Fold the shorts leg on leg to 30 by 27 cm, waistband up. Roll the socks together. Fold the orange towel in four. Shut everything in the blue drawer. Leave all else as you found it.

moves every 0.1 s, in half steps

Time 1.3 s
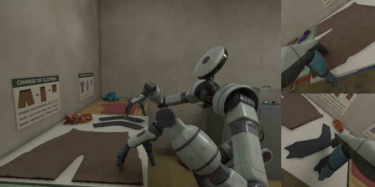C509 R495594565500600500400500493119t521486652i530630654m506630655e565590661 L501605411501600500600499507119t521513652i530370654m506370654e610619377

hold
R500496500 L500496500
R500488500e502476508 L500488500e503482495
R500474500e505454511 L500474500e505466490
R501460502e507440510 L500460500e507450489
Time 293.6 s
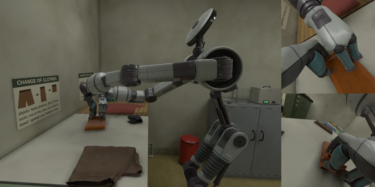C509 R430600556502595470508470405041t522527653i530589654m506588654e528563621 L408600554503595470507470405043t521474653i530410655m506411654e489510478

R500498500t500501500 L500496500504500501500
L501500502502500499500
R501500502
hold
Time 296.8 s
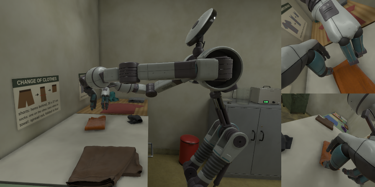C509 R433582567500600491501491400040t522528653i530589654m506589654e531553633 L407581563501600491511491401041t521473653i530412655m506411654e487506467

R516488518498516501500 L505500467506500500500t500497500m500501500
R523482527496524501500 L505500453509498502500t501487498i500508499m500504499
R526482526494526502500 L507498452511498501500t500499500i500501500m500501500
R528482529494530502500 L509500447511498501500m500501500
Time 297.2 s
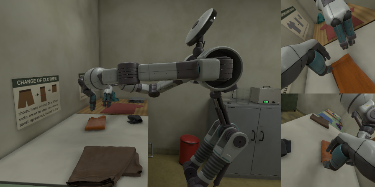C509 R438578572497599489484489402040t522528653i530589654m506589654e538554640 L408581554500600498512498401031t522466653i530416654m506414654e487507455

R529484529494532502500 L511500447511498501500
R529480529494534502500e564500554 L511500445513498500500
R533480528494534502500 L512500442513500500500
R535480525492536502500 L515500439513500500500
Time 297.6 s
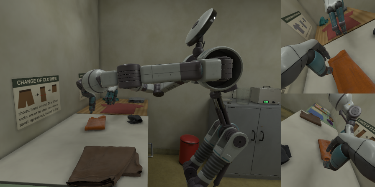C509 R444574578493599487461485409040t522528653i530589654m506589654e551555651 L410581543499600506513506401036t521470653i530414655m506414654e489509439

R537484518492538500500 L518500440513498500500
R535484513492540502500 L518502440515498500500
R536484508492538502500 L518502442515498500500
R537486504492536507500 L517504445515498500500
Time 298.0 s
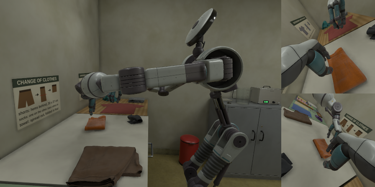C509 R451570580487598484439479424040t522528653i530589654m506589654e565554660 L414581532498599515514515402036t521470653i530414655m506414654e494513422

R538488501490536509500 L520508448513498500500
R539490499491536511500 L521514452513498502500
R537488497491534513500 L522520456513498502500
R537492497493532512500 L523530458513498500500
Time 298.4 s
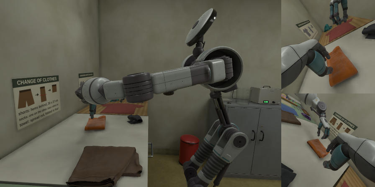C509 R458568580475595483424469442040t522528653i530589654m506589654e579554666 L418584523496597524516524404036t521470653i530414655m506414654e500518409

R533492499493530511500 L522534460513498500500
R530494497493528511500 L521536465511498501500
R529496498492526509500 L520534469511498501500
R527496498494524508500 L519532473509498502500
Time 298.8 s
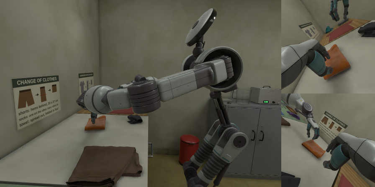C509 R464566579465592483417461460040t522528653i530589654m506589654e590556667 L422591516494595531517532407036t521470653i530414655m506414654e506526400

R523498499496520507500 L516530476509498502500
R514498498497512505500 L511518486
hold
hold
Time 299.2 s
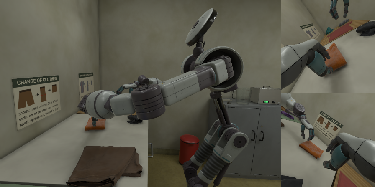C509 R466565579461591484416458467040t522528653i530589654m506589654e594560666 L424594514494594534517535408036t521470653i530414655m506414654e510530397

hold
hold
hold
L500506500
L501516502
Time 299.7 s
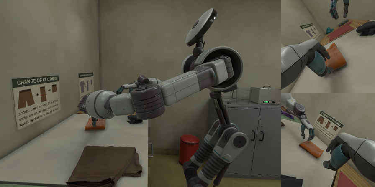C509 R466565579461591484416458466040t522528653i530589654m506589654e594560666 L424594514494594534517535408036t521470653i530414655m506414654e510530397

L500524506
L500526506
L500526506
L499526504500502500500
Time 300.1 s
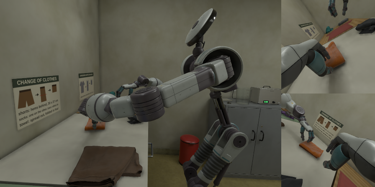C509 R466565579461591484416458466040t522528653i530589654m506589654e594560666 L424600515494594534517534408036t521470653i530414655m506414654e510533399

L500524506
L499522504
hold
L500504500
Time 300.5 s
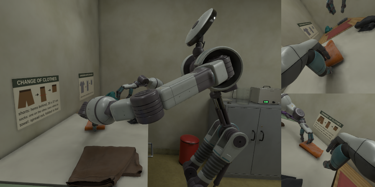C509 R466566579461591484416458466040t522528653i530589654m506589654e594560666 L424604516494594534516534408036t521470653i530414655m506414654e509535401

R500500500
hold
hold
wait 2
L498500501
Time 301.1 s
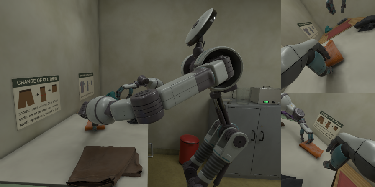C509 R466566579461591484416458466040t522528653i530589654m506589654e594560666 L424604516494594534516534408036t521470653i530414655m506414654e509535400

hold
L498500501
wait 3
L499502502t500497500i500503500m500503500
L499502504t500495500i500505500m500504500
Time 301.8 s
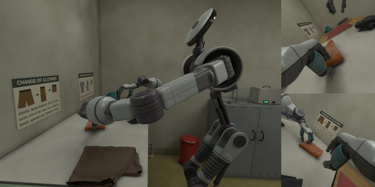C509 R466565579461591484416458466040t522528653i530589654m506589654e594560666 L424604516494594534516534408035t521470653i530415655m506414654e509535401

L499502504m500504500
L499502504t500496500i500505500m500505500
L500502506498498501500t500497500i500505500m500505500
L500504506t500497500i500505500m500505500
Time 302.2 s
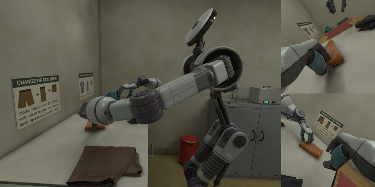C509 R466566579461591484416458466040t522528653i530589654m506589654e594560666 L424604517494594534517534408024t522464653i530421655m506420654e509535402

L498502507t500496500i500505500m500505500
L499504504t500496500i500505500m500505500
L500502506t500496500i500506500m500505500
L499504504t500495500i500506500m500505500
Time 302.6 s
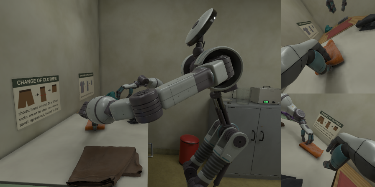C509 R466566579461591484416458466040t522528653i530589654m506589654e594560666 L424605518494594533517534407015t522461653i530426655m506425655e508535402

L498504507i500507500m500506500
Lt499495500i500507500m500506500
L499504504t499494500i500508499m500507499
Lt499498499i500510498m500507499
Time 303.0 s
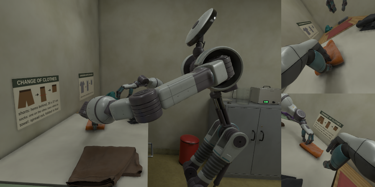C509 R466565579461591484416458466040t522528653i530589654m506589654e594560666 L423605519494594533517534407009t522460654i530431656m506430656e508535403

Li500505498m500507499
Lm500507499
Lt501488497i499508497m500504498
Lt502474492i499517494m501507495
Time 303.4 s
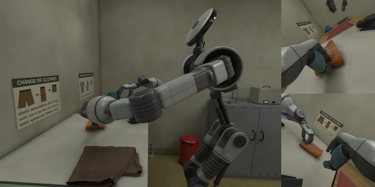C509 R466566579461591484416458466040t522528653i530589654m506589654e594560666 L423605519494594533517534408008t521461654i530433655m505434656e508535403

Lt504463486i498525489m501511493
Lt505460484i498527488m501512493
hold
L500502500
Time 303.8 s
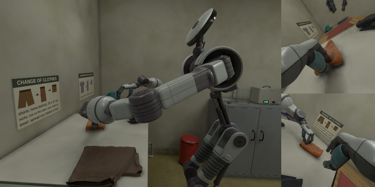C509 R466565579461591484416458466040t522528653i530589654m506589654e594560666 L423605519494594533517534408003t521458654i531435656m506434654e508535403

L497488505t505461483i498527487m501512494
L498470513m501513494
L496454520
L497446524i499528487
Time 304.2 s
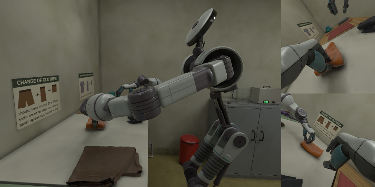C509 R466566579461591484416458466040t522528653i530589654m506589654e594560666 L423600521494594533517534407002t520457654i529435656m505435654e507532403

L495442526
L495440531502500499500
L493436540t506460483
L491434547502500499500
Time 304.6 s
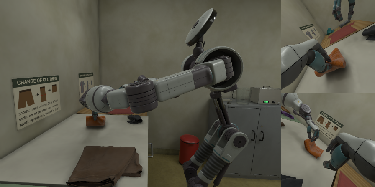C509 R466565579461591484416458466040t522528653i530589654m506589654e594560666 L422587527494594534517534408002t520458654i529435656m505436655e503526406

L491432553502500501500
L490432551504500501500i498529487
L493430546
L495426533504500501500m502513494
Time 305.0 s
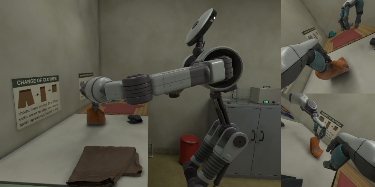C509 R466566579461591484416458466040t522528653i530589654m506589654e594560666 L420574538494593536517536408002t520458654i531436655m505436655e499519411

L503422516504502501500i497527487m502513493
L515418500504502501500
L528414490504504501500
L540416482507504502500
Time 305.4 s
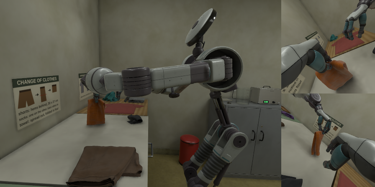C509 R466566579461591484416458466040t522528653i530589654m506589654e594560666 L422557539494592538516539409002t521458654i531436655m506436655e499511409

L549430477506504500500
L550446473506504500500
L549464469
L548476465502504499500
